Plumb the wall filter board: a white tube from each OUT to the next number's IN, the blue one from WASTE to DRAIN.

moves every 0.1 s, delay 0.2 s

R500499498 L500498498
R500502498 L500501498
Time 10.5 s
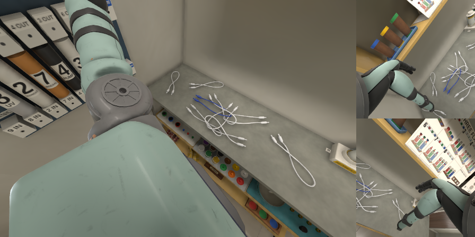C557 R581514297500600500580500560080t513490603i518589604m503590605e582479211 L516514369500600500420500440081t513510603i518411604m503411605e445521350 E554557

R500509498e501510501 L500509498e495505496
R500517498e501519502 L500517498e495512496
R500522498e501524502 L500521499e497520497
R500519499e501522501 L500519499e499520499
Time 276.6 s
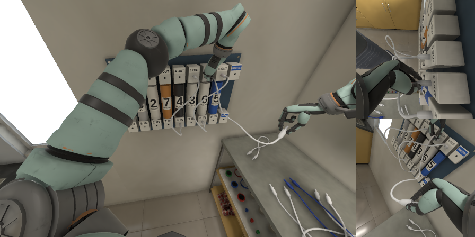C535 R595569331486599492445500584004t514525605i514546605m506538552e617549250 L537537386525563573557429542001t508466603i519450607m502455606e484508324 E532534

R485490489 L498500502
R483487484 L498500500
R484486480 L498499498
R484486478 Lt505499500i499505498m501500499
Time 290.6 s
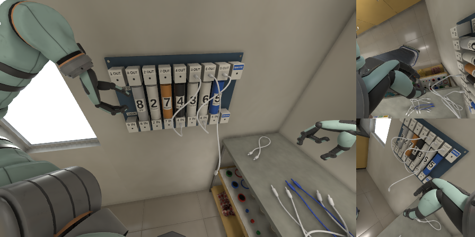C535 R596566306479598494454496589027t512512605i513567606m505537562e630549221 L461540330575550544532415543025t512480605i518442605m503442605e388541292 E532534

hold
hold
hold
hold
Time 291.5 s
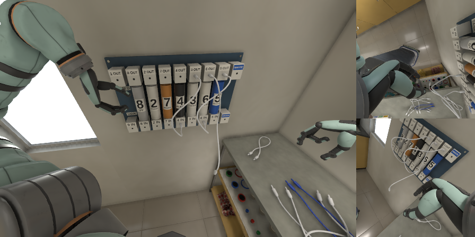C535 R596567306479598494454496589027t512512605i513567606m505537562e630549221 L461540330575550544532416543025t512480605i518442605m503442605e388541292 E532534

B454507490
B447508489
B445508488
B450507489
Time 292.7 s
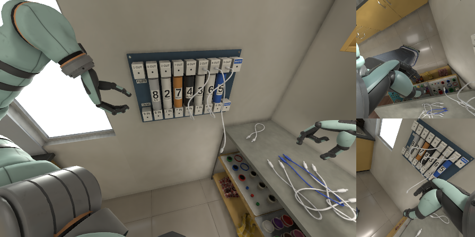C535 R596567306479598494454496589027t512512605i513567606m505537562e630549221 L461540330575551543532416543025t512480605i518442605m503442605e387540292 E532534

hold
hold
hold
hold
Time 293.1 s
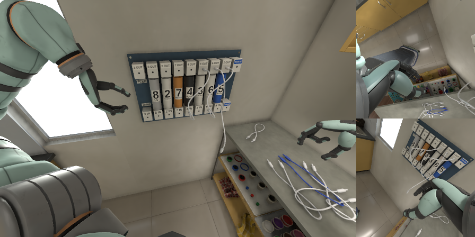C535 R596566306480598494454496589027t512512605i513567606m505537562e631549222 L461540330575550544532415543025t512480605i518442605m503442605e388541293 E532534

hold
L501498499
L503498499501501500500
L509498503501502499500
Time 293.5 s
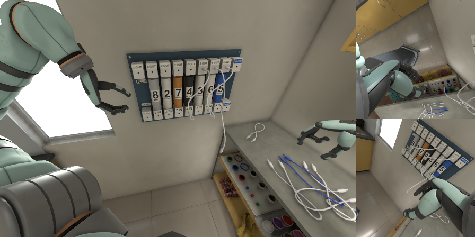C535 R596567306479598494454496589027t512512605i513567606m505537562e630549221 L461540330575550544532416543025t512480605i518442605m503442605e388541292 E532534

L517499507501502499500
L525500511502503498500e507482508
L532501513502504496500e509479509
L539503513501504494500
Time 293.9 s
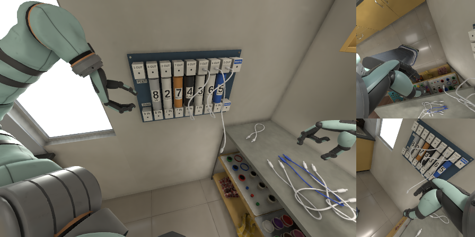C535 R596566306479598494454496589027t512512605i513567606m505537562e631549221 L468540333576549542532415541025t512480605i518442605m503442605e390538295 E532534

L547506513499505492500
L553510512497504490500
L559514510494503487500
L564518508491501484500
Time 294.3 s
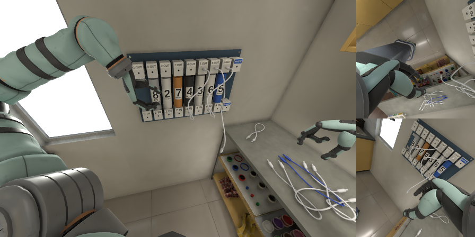C535 R596566306479598494454496589027t512512605i513567606m505537562e630549221 L487542339583542536527412540025t512480605i518442605m503442605e395528301 E532534

L566523507488498482500e533493532
L566528505485495481500e536502535
L565533503482492480500
L561537502480489480500
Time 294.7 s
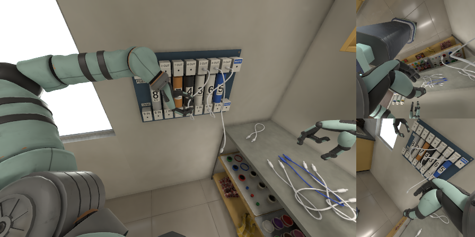C535 R596566306479598494454496589027t512512605i513567606m505537562e630549221 L516551344591526531506416554025t512480605i518442605m503442605e408521314 E532534

L555542503478485481500
L548546503477481482500
L540550502477479484500
L532554500477477487500
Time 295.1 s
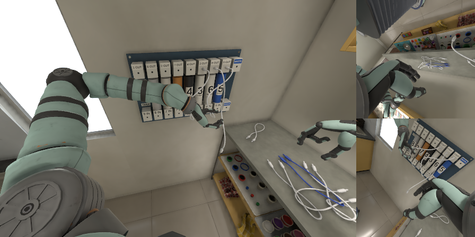C535 R596566305479598494454496589027t512512605i513567606m505537562e630549221 L542569346589512543472440575025t512480605i518442605m503442605e426528329 E532534

Re500501500 L523556499478476489500e533544515
L515557497481476492500
L508556495483477495500
L503552492485479497500
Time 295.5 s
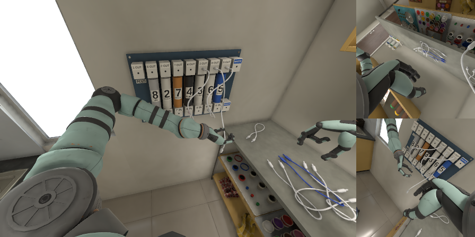C535 R596566305479598494454496589027t512512605i513567606m505537562e630549221 L555593348572516567437474573025t512480605i518442605m503442605e441544338 E532534

L499546489488481498500e518538499
L496539488490484499500e517531497
L495532489492487500500e513527496
L496524491494490501500e509521496
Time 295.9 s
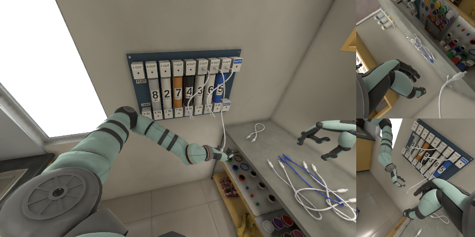C535 R596566305479598494454496589027t512512605i513567606m505537562e630549221 L555618344548530582415492552025t512480605i518442605m503442605e453566339 E532534

L496516493496493501500e506513497
L497507495
L498502498500499500500
L499499499
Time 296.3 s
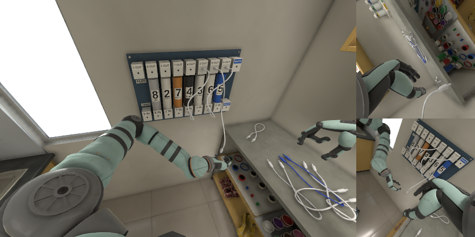C535 R596566305479598494454496589027t512512605i513567606m505537562e630549221 L554626342539536585410494544025t512480605i518442605m503442605e455572338 E532534

hold
hold
L506503513500499500500
L513509526499497499500
L514510529
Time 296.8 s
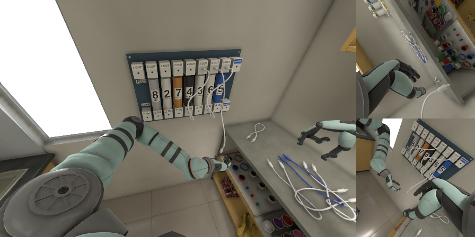C535 R596566305479598494454496589027t512512605i513567606m505537562e630549221 L553627342538536585410494543025t512480605i518442605m503442605e455573338 E532534

L512509527500499500500e513502499
L509507522e512501499
L506505516e508503498
L503503509e505503498
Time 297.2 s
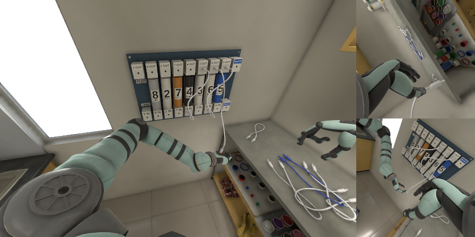C535 R596566305479598494454496589027t512512605i513567606m505537562e630549221 L559631354536536586409495540025t512480605i518442605m503442605e460575337 E532534

L501501505e504502499
hold
L500499501
hold
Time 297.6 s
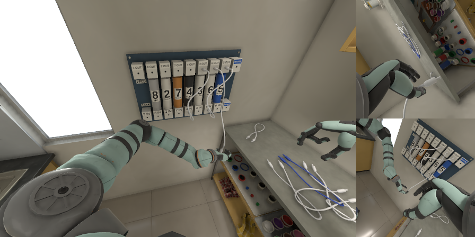C535 R596567305479598494454496589027t512512605i513567606m505537562e630549221 L561634359536536586409495540025t512480605i518442605m503442605e462576336 E532534

hold
hold
L500499502
L502501506
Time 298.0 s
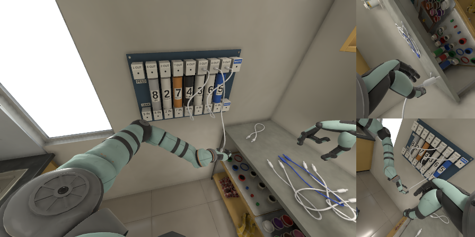C535 R596567305479598494454496589027t512512605i513567606m505537562e630549221 L562634360536536586409495540025t512480605i518442605m503442605e463576336 E532534

L502502507501500499500
L502502507
hold
hold
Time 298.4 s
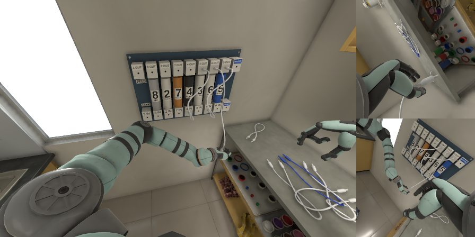C535 R596567305479598494454496589027t512512605i513567606m505537562e630549221 L563635362536535586409495540025t512480605i518442605m503442605e463577336 E532534

hold
Lt500494500i500505500m500505500
hold
Lt500494500i500506500m500505500
Lt500494500i500506500m500505500
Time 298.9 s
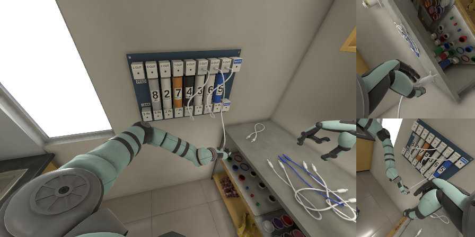C535 R596566305479598494454496589027t512512605i513567606m505537562e630549221 L563635363536535586409495540020t512477605i518444606m503444605e464578336 E532534

Lt500495500i500506500m500505500
Lt500494500i500506500m500505500
Lt500494500i500506500m500505500
Lt500499499i500501499m500506499
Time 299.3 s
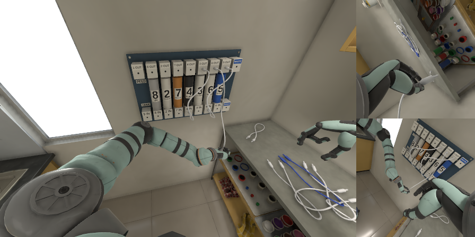C535 R596567305479598494454496589027t512512605i513567606m505537562e630549221 L563635363536535586409495540008t512471605i518451606m503450605e464578336 E532534

Lm500506500
Lm500506500
Lm500506500
Lt500497499m500502499
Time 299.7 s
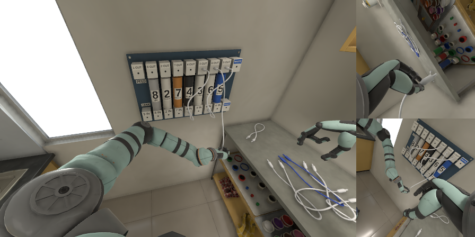C535 R596567305479598494454496589027t512512605i513567606m505537562e630549221 L563635363536535586409495540005t512472605i518452605m503456606e464578336 E532534

Lt501491498i499504499m501502498
Lt501490498i499505499m501502498
hold
hold
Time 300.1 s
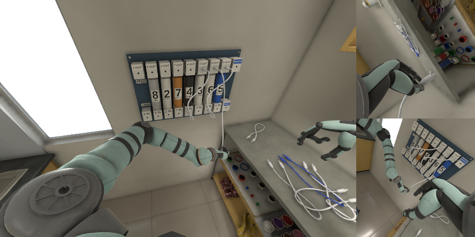C535 R596567305479598494454496589027t512512605i513567606m505537562e630549221 L563635363536535586409495540004t512471605i518453605m503457606e464578336 E532534

Lt501491497m500504498
hold
hold
hold
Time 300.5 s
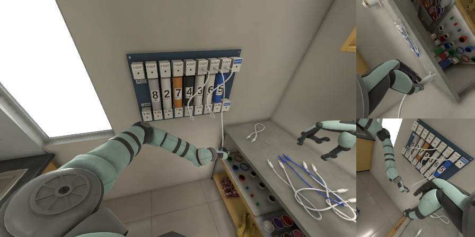C535 R596567305479598494454496589027t512512605i513567606m505537562e630549221 L563635363536535586409495540003t512470605i517453605m503457606e464578336 E532534

L493484486500502497500
L487470472501504494500
L484465468502505493500e476489505
L484465469502505493500e478488504
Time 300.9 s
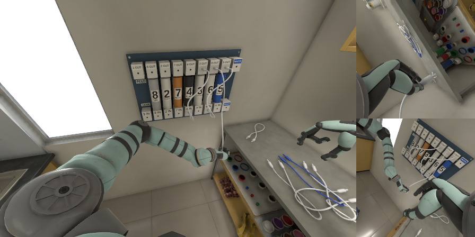C535 R595567305479598494454496589027t512512605i513567606m505537562e629549220 L561631359539534586409498542003t512470605i517453605m503457606e461577336 E532534

L483466471502505492500e476492501
L480466474503505491500e473494499
L475468479503506490500
L471470484503506488500
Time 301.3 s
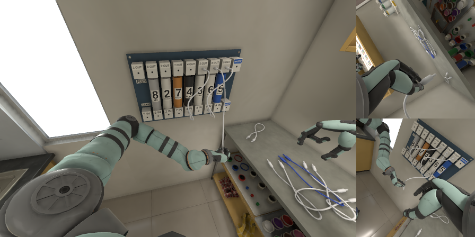C535 R596566305479598494454496589027t512512605i513567606m505537562e630549221 L555616345549527583413506549003t512470605i517453605m503457606e451572338 E532534

L466471490504506486500
L461473495505506485500e455494488
L458475498505506485500
L459476501505506485500
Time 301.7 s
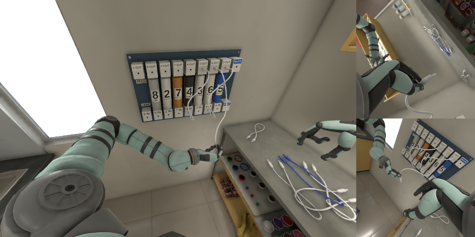C535 R596567305479598494454496589027t512512605i513567606m505537562e630549221 L542603339559513579420519557003t512470605i517453605m503457606e434571335 E532534

L461481505506504485500
L464487509508502486500
L469495516510498488500
L473503522512495490500
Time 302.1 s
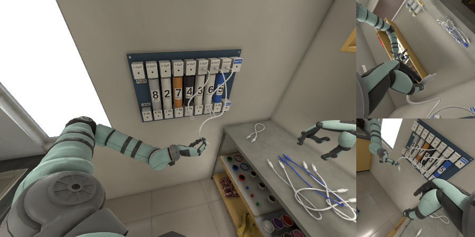C535 R596566306479598494454496589027t512512605i513567606m505537562e630549221 L525594341566493575430531564003t512470605i517453605m503457606e416566328 E532534

L478510528513492492500e500512498
L482515531514489494500e506517500
L486517531515487497500
L489516529515486500500
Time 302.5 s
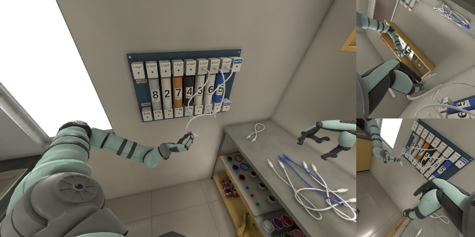C535 R596566306479598494454496589027t512512605i513567606m505537562e630549221 L513596352557471577428528564003t512470605i517453605m503457606e412568325 E532534

L492514525516486504500
L494512523516485508500
L496511520516483511500
L498510517516483513500
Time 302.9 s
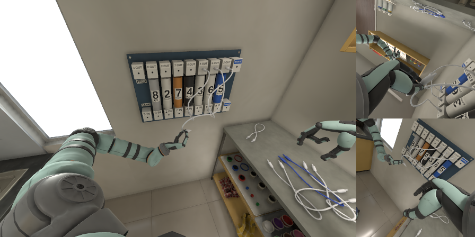C535 R596567306479598494454496589027t512512605i513567606m505537562e630549221 L508603365543453577416512553002t513470605i517454605m503457606e415576324 E532534

L499509516515484514500
L500508515515484514500
L500508515515484514500e509504504
L499507515515483514500e509504504
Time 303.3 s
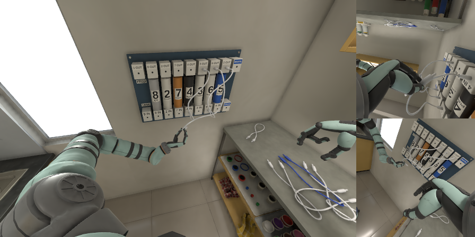C535 R596567306479598494454496589027t512512605i513567606m505537562e630549221 L507608373534442574406483530002t513470605i517454605m503457606e418579325 E532534

L499508515515483514500
L499507515515484514500
L498502517516487513500
L497496520516490510500
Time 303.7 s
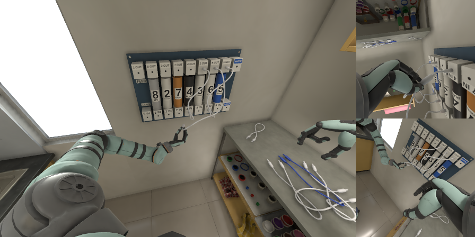C535 R596566305479598494454496589027t512512605i513567606m505537562e630549221 L507611380530432567409459499002t512470605i517454605m503457606e421581326 E532534

L496489523513494506500
L495485524509497503500
L495489521501499501500
L496494517492500498500
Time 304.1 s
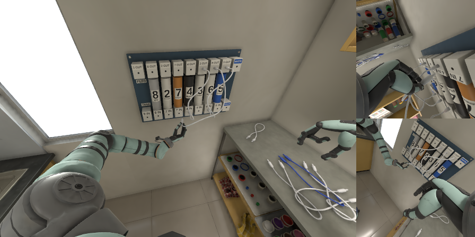C535 R596566305479598494454496589027t512512605i513567606m505537562e630549221 L505609389532423555416450478002t512470605i517454605m503457606e425583328 E532534

L497496510491500498500
L498497504495500499500
L499498502
L500498501499500500500
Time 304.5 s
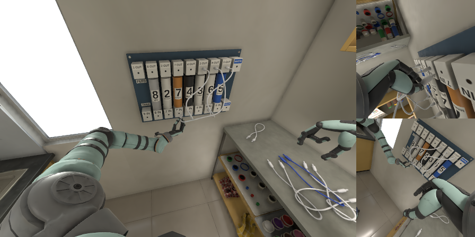C535 R596566305479598494454496589027t512512605i513567606m505537562e630549221 L504607396531427561416450482002t512470605i517454605m503457606e426580329 E532534

hold
Li500503499
hold
hold
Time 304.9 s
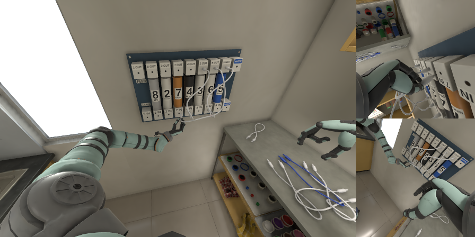C535 R596566305479598494454496589027t512512605i513567606m505537562e630549221 L504607397531428562416449482002t512470605i517454605m503457606e426579329 E532534

L496500499499495500500
L493501500499491500500
L494500501500493499500
L497500500500497499500
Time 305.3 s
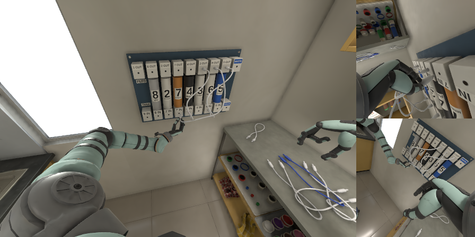C535 R596566305479598494454496589027t512512605i513567606m505537562e630549221 L503607397527428564417449479002t512470605i517454605m503457606e426580329 E532534

L499499499500498500500
hold
hold
L499499500
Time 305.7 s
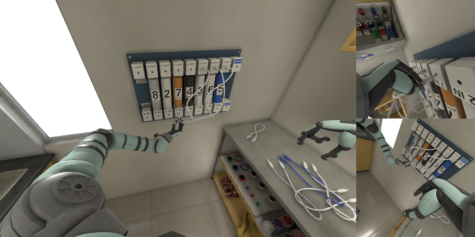C535 R596566305479598494454496589027t512512605i513567606m505537562e630549221 L501608398524428566418449474002t512470605i517454605m503457606e425581328 E532534

L498499501
L499498502
L500498503
L501498503500498500500
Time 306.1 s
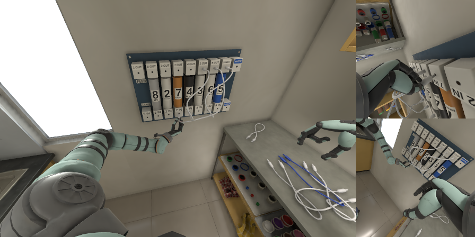C535 R596566305479598494454496589027t512512605i513567606m505537562e630549221 L501608398523428566418449474002t512470605i517455605m503457606e425581328 E532534

L503498503500495500500
L506498502500492500500e510505502
L508498501500489500500e512507502
L505498501500492500500
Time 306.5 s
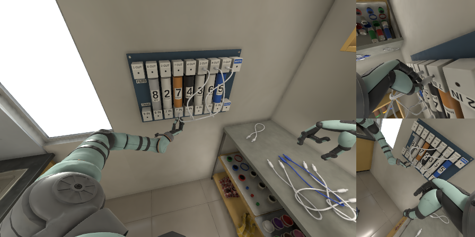C535 R596566305479598494454496589027t512512605i513567606m505537562e630549221 L502608400519428567420449468001t512470605i517455605m503457606e428583329 E532534

L501499501
L499498501
hold
hold
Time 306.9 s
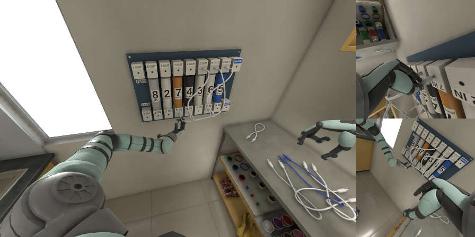C535 R596566305479598494454496589027t512512605i513567606m505537562e630549221 L504608401514428568422449463001t512470605i517455605m503457606e430584329 E532534

L499498505499499499500
L499498509499498499500
L499499511499498500500
L498500510
L496499510
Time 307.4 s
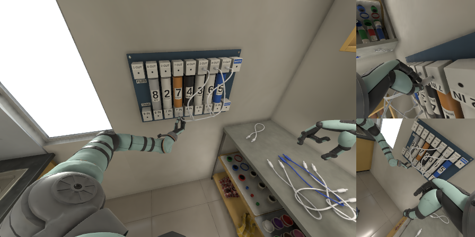C535 R596566306479598494454496589027t512512605i513567606m505537562e630549221 L504608403512429569422450462001t512470605i517455605m503458605e431584330 E532534

L496499512
L495499513
L495499513
L495498513
